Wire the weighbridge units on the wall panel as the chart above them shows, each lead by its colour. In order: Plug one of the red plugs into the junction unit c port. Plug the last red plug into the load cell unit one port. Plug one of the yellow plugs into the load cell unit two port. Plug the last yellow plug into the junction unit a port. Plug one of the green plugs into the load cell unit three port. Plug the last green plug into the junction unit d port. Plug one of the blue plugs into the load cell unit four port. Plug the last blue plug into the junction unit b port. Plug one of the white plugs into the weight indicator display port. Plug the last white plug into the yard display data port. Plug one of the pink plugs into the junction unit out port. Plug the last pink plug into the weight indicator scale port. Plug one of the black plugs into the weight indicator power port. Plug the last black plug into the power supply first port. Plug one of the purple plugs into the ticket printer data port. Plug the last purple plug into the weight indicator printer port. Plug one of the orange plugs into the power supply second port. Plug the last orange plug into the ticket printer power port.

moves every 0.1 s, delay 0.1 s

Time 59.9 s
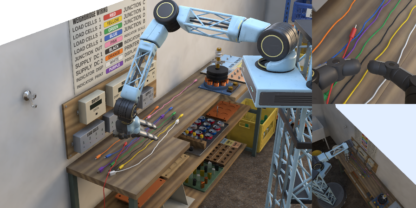C527 R470792723505584554600492503010t500483658i530625657m500516660r470624657e515650747

R495518525500519500500
R495521524500517500500
R492524521501512500500
R490525517501507500500
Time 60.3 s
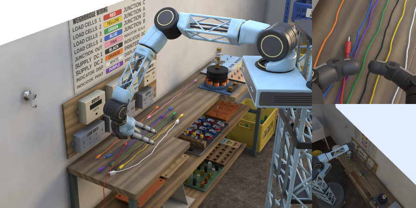C527 R468800733519584551597491478011t500482658i530625657m500516660r470624657e517659749

R490524512
R491518509
R495510505
hold
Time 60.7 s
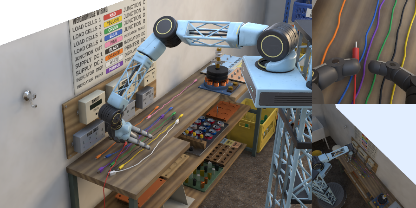C527 R464809738522583551596491473011t500482658i530625657m500516660r470624657e516668747

hold
hold
R497503503499499500500
R494507506499498500500
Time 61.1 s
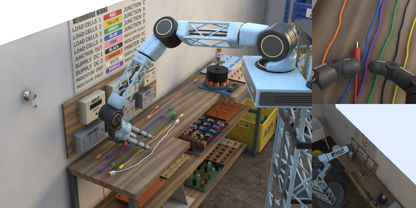C527 R464809738521583551596491474011t500482658i530625657m500516660r470624657e516669747

R494510506500498500500
R496510503
R498509501
R500508500
